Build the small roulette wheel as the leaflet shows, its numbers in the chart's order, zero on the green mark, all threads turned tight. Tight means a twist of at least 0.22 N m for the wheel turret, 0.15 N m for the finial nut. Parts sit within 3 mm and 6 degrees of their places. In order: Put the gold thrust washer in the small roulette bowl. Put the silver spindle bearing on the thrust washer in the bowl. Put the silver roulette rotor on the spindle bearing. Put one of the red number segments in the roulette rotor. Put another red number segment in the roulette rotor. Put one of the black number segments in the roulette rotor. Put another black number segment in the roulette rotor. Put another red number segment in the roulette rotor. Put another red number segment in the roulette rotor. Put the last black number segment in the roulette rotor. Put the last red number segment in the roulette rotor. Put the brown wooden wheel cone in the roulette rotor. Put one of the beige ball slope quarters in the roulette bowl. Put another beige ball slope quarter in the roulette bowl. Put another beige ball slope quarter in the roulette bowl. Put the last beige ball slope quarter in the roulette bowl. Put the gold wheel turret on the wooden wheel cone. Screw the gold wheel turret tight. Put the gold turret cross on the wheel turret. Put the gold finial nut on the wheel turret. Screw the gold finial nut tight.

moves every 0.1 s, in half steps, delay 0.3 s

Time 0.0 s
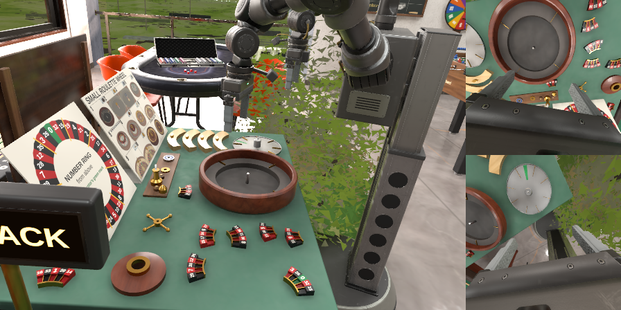C526 R560574548500600500537500593110e568488608 L508584464500600500463500407110e545492418

hold
R500494500 L500494500
R500480500e500482500 L500480500e500482500
R500462500e500464500 L501462502e500464500
R501450502e501450502 L501450502e500450500
R503450500e503450500 L503448500e501450502
R501456502e500454500 L500454500e500454500
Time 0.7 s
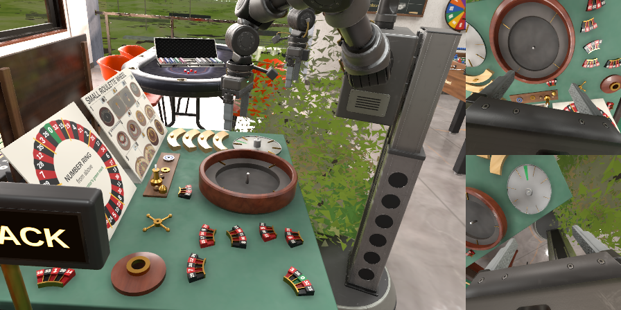C526 R559572548500600500537500593110e569487608 L508581464500600500463500407110e545491418

R500470500e496466498 L500470500e497466500
R500486500e494484499
hold
hold
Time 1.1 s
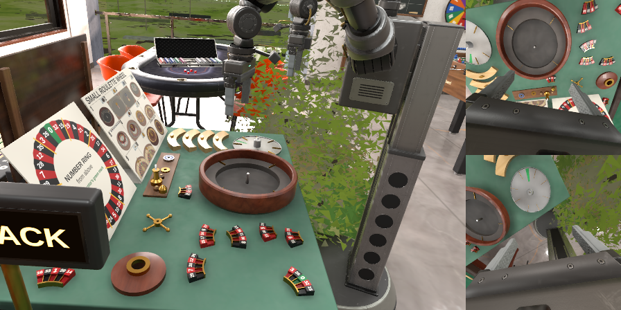C526 R560562548500600500537500593110e569477608 L508571464500600500463500407110e545481418

hold
hold
hold
L500498497
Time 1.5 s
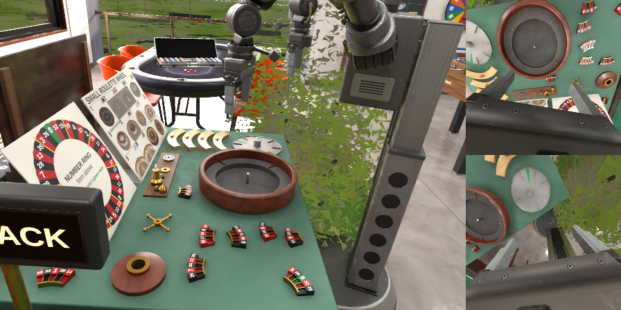C526 R560562548500600500537500593110e568475608 L508571464500600500463500407110e544479418

L501498494
L502498489
L504500485501498502500
L505500479e519504482
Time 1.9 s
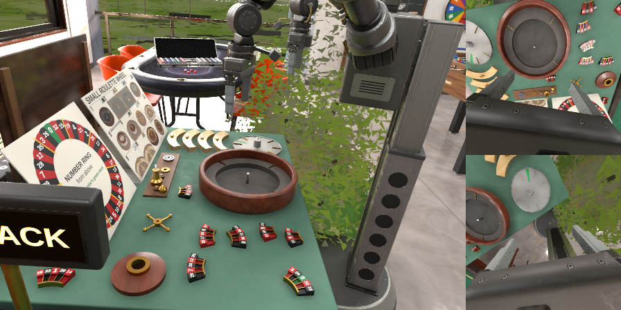C526 R560562548500600500537500593110e568475608 L508571463500600500463500407110e545479418

L505500477502498503500e523502481
L507500473e527504479
L511500470504500502500e530510474
L511504467506500501500e532514470
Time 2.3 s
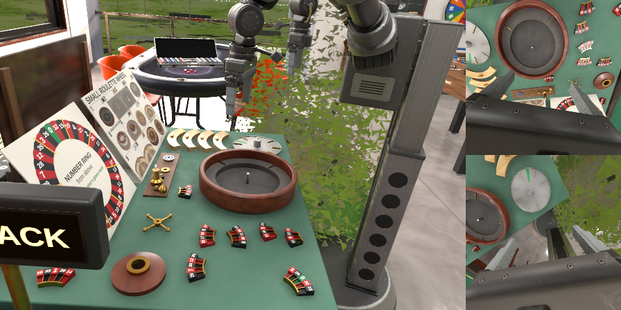C526 R560562548500600500537500593110e568475608 L509571460499600501464500407110e547480415

L513506466506500501500e533518467
L516510467506500501500e533522467
L520514469506502501500e535526463
L520518473508502501500e535532463
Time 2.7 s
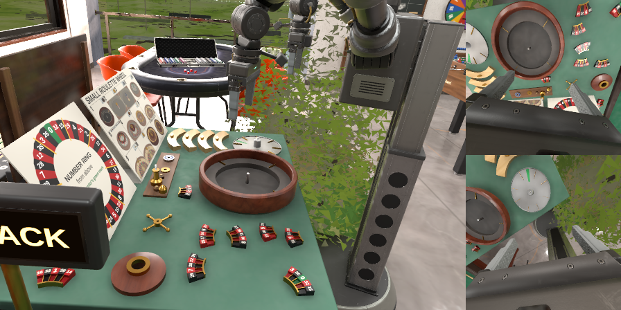C526 R560562548500600500537500593110e568475608 L511571454498600504464503407110e553482410

L523520477508504501500
L523524481510506500500
L523530488510508500500
L523534494512510499500e524554468
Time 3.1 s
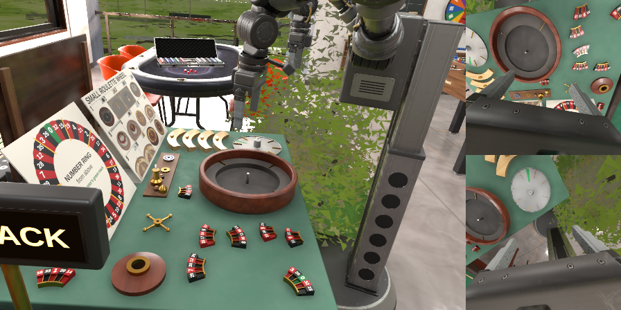C526 R560562548500600500537500593110e568475608 L514574448497600509463507407110e560487403

L524536503513512498500e521558470
L523538511514516500500e516562474
L523540518514520500500e508562480
L520540528513522501500e502564479
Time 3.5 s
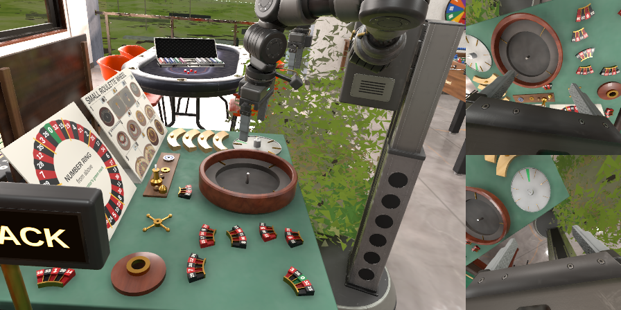C526 R560562548500600500537500593110e568475608 L519580446498599517458515411110e566497396

L517538534513524501500e494566485
L515536541514526502500e489568491
L514534547514530502500e482562496
L512530551512534503500e472556503
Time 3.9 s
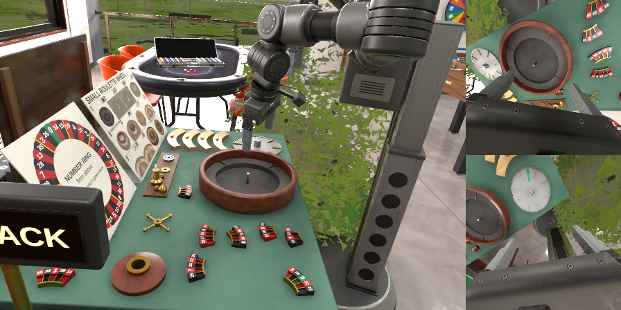C526 R560562548500600500537500593110e568475608 L523587449501597526448522418110e568509391

L510526552511536505500e465550510
L508522553509536506500e460544513
L507518554507538507500
L506514553506538508500
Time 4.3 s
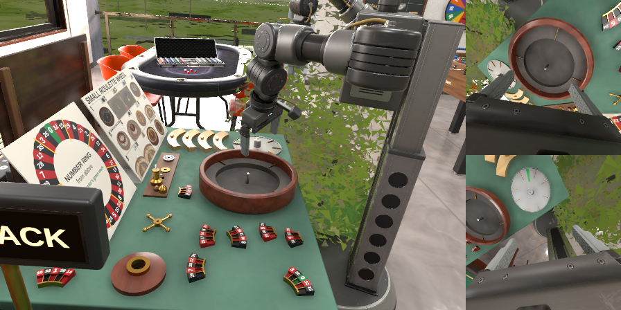C526 R560562548500600500537500593110e568475608 L526595459506594535430529435110e564522390

L505512548503540508500
L503506542500540510500e451518525
L500504537498540511500e453508526
L498500531497540512500e454492525
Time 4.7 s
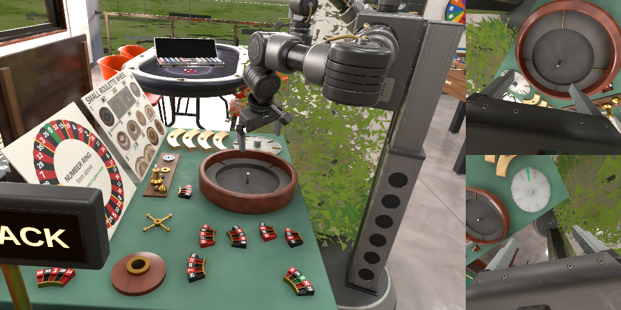C526 R560562548500600500537500593110e568475608 L527598469511592537414527457110e556529394

Re503502500 L497498524497540512500e457478529
L496494518494538512500e459470529
L494492512491536511500e459466529
L492490506489534513500e464466528
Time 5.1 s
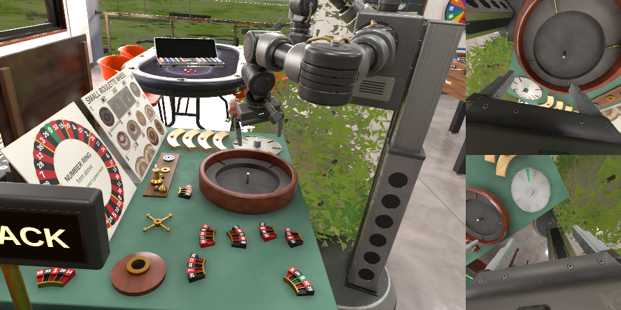C526 R560562548500600500537500593110e568475608 L527599476513594533404520482110e546531399

L490488500489530513500e472466523
L488488494489528513500e479462522
L487488489488526511500e481462521
L486486488488524511500e485458520
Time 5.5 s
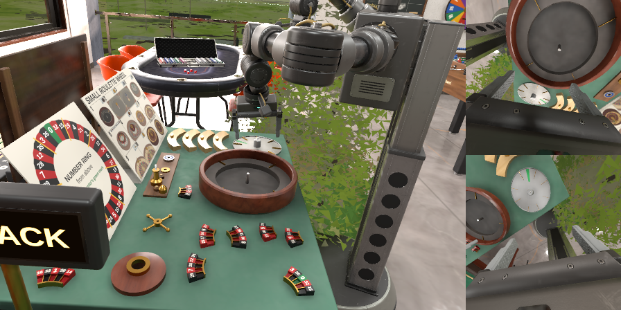C526 R560562548500600500537500593110e568475608 L525598478512596524401511506110e538525405

L488484487488522511500e488458518
L488484484487520509500e490462517
L490484483487518509500e492464516
L490486483489514508500e497466512
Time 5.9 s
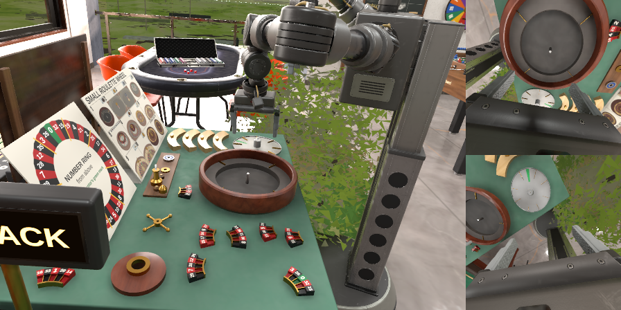C526 R560562548500600500537500593110e568475608 L523595476508599515403505522110e534517409

L490486483490512507500e500468510
L491486484492510506500e501472509
L492488486493508505500e501478509
L493490490493506505500e499482508
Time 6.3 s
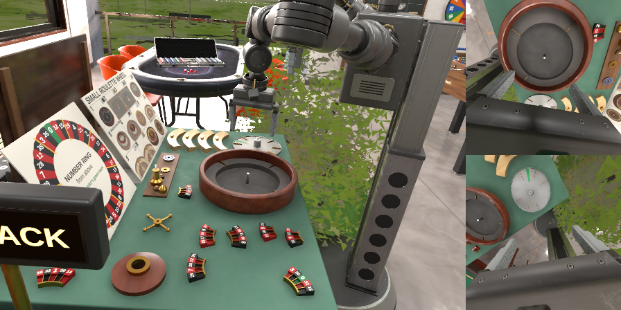C526 R560562548500600500537500593110e568475608 L521593473504600507405502532110e533510412

L494492492495504503500e501486504
L497494495497504502500
hold
hold
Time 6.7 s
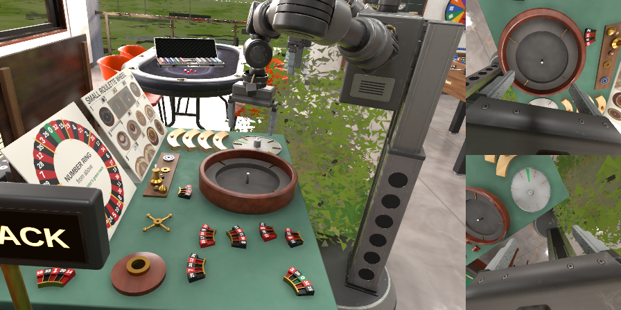C526 R560562548500600500537500593110e568475608 L519590470500600501408500538110e533505413

hold
L494504502499500498460
L485508503499498498460
L469516508500498500460
L455524513500498500460
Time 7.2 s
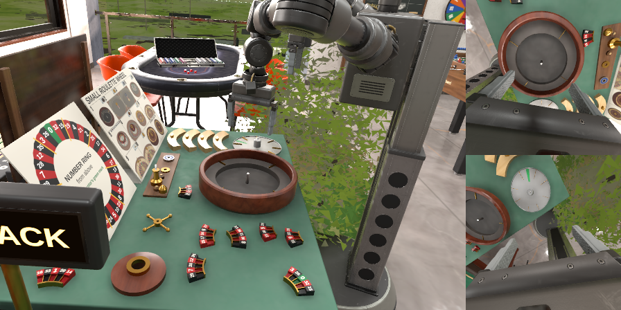C526 R560562548500600500537500593110e568475608 L519590470500600500408500540110e533504413

L438534517500498500460
L422540521500496500469
L405548526
L393554529500496500500
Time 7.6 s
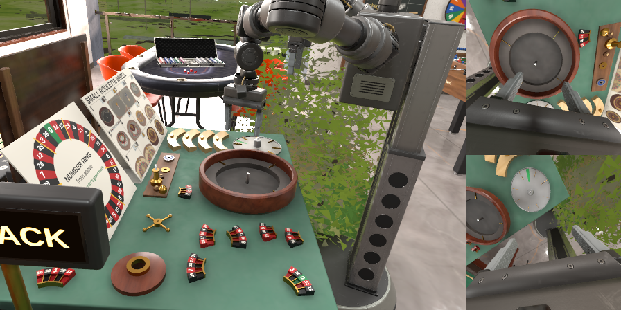C526 R560562548500600500537500593110e568475608 L513592471500600500408500539078e530505416

L387558531501494502500
L384560531e447548570
L386560532500494503500e449554573
L387558531
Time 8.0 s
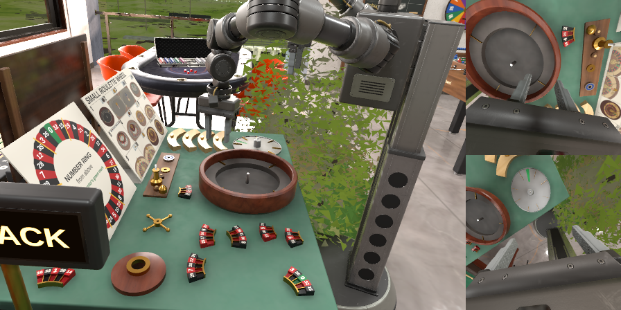C526 R560562548500600500537500593110e568475608 L496602476501600500407501537047e521508427

L396552530500496503500
L408546526501496502500e467550578
L426538521501496502500e475548565
L443530516
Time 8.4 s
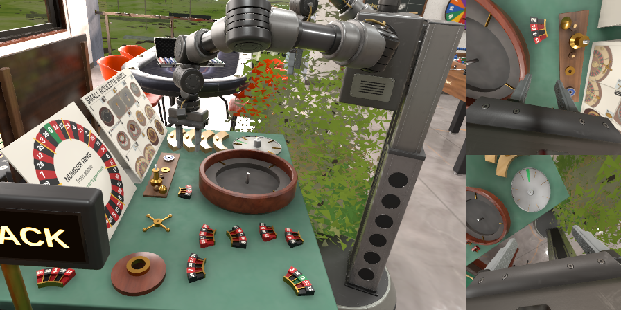C526 R560562548500600500537500593110e568475608 L471615482501600499406501533047e510517442

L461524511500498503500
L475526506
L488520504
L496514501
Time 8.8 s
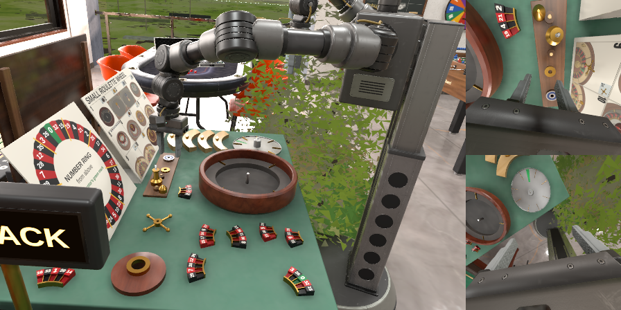C526 R560562548500600500537500593110e568475608 L457622486501600500405501531047e505526457

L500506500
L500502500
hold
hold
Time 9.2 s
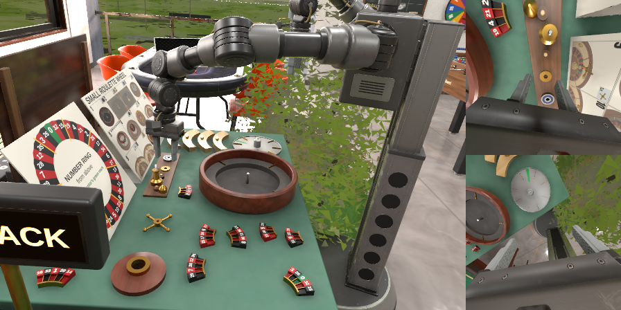C526 R560562548500600500537500593110e568475608 L455626487500600499405501530047e504529461

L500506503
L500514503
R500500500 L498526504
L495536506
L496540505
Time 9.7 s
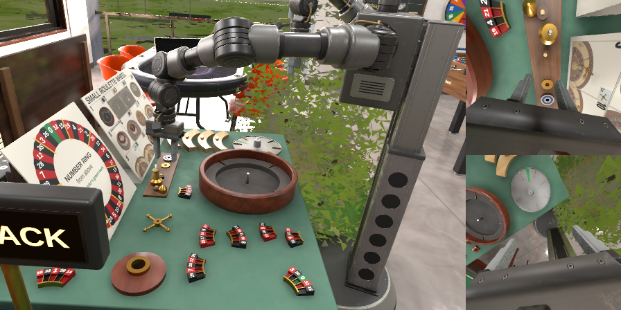C526 R560562548500600500537500593110e568475608 L455627487500600499405500530047e504530461

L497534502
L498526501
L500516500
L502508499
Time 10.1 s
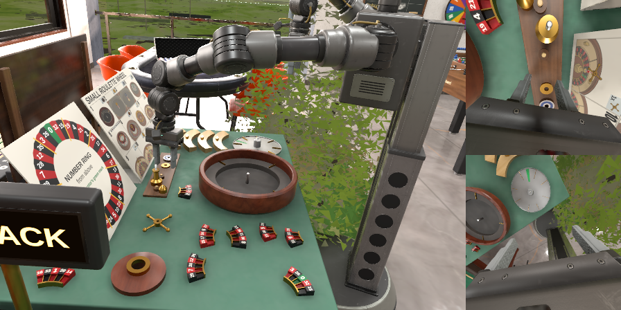C526 R560562548500600500537500593110e568475608 L454634488500600499405500530047e503534465

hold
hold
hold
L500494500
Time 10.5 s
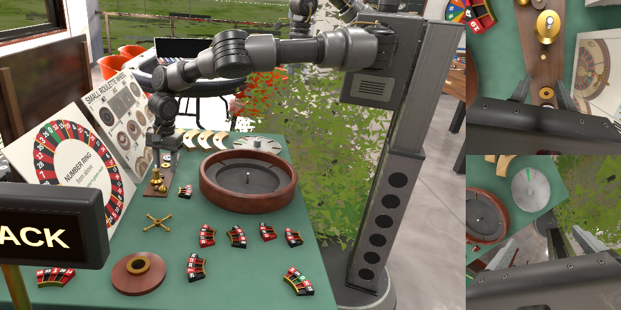C526 R560562548500600500537500593110e568475608 L454637488500600499405500530047e503537466

L500488500
L500476500
L500466500
L501460502
L501462502
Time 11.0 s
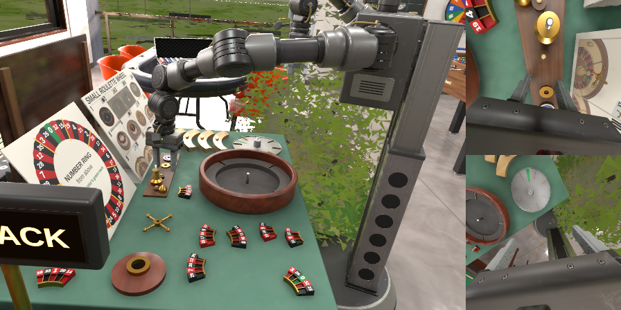C526 R560562548500600500537500593110e568475608 L454636488500600499405500530047e503537465

L500470500
L500482500
L500492500
hold
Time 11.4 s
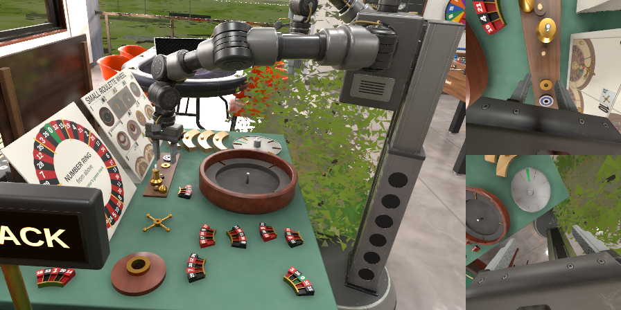C526 R560562548500600500537500593110e568475608 L454628488500600499405500530047e503532463

hold
L499496506
L499492513
L497488524
L496486532
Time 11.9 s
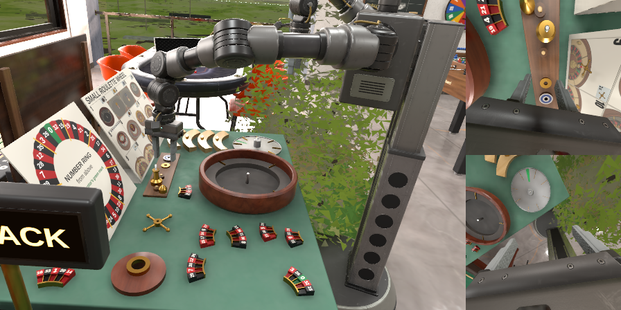C526 R560562548500600500537500593110e568475608 L454627488500600499405500530047e503530463

L495492531502500499500
L496502522
L500510510
L501512504
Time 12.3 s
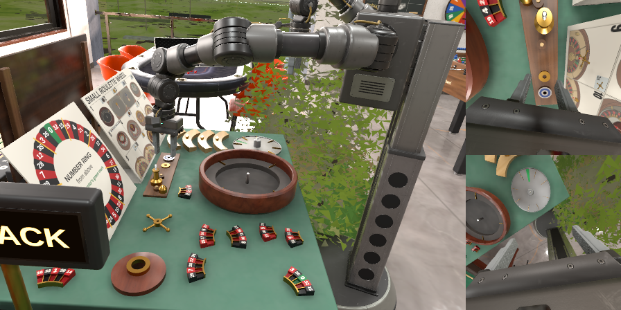C526 R560562548500600500537500593110e568475608 L453625493500600499405500530047e503530466

L500508500
hold
hold
hold
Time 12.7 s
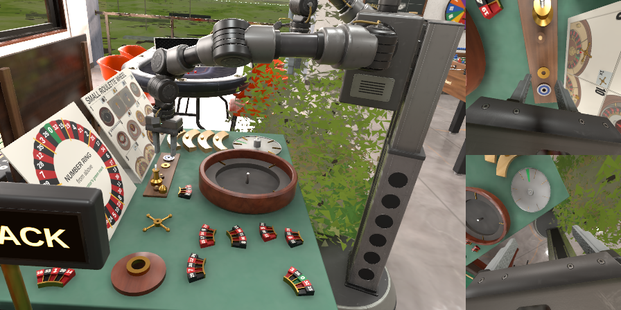C526 R560562548500600500537500593110e568475608 L453626495501600500405501530047e503531469

L500506500
L500512500
L500526500
L500534500
L502540499
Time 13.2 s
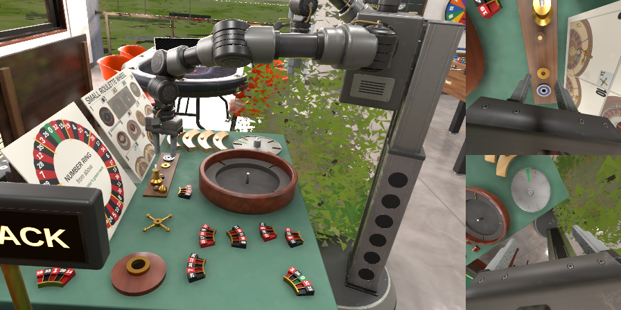C526 R560562548500600500537500593110e568475608 L453627495501600500405501530047e503531469

L500534500500500503500
L500524500
L500516500
hold
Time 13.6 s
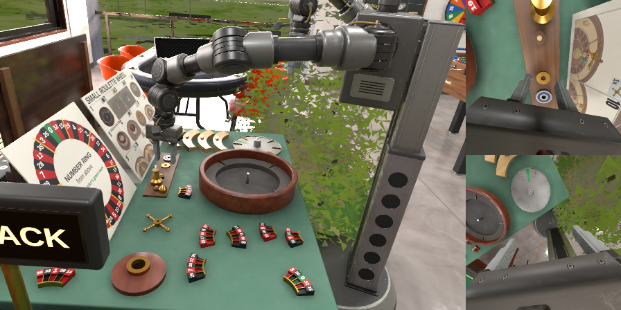C526 R560562548500600500537500593110e568475608 L453633494501600500405501530047e503536471

hold
hold
L500500500500500500460
L500500500500500500460
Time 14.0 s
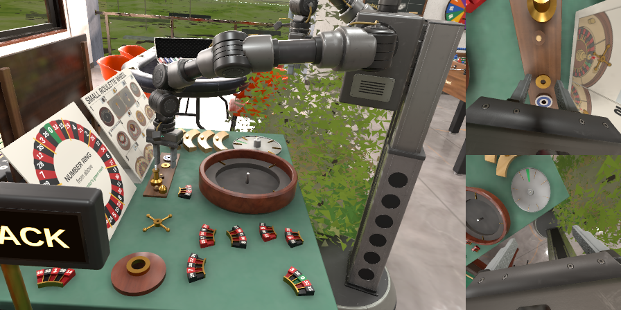C526 R560562548500600500537500593110e568475608 L453637494500600500405500530047e503538471

L500500500500500500460
L501500502500500500470
L503498500
L502492499
L502482499e497480495
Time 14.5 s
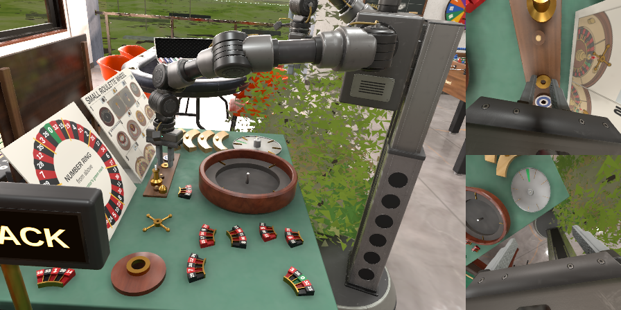C526 R560562548500600500537500593110e568475608 L452637494500600500405500530027e503538471

L504466499
L510452497
L527438490
L546430485
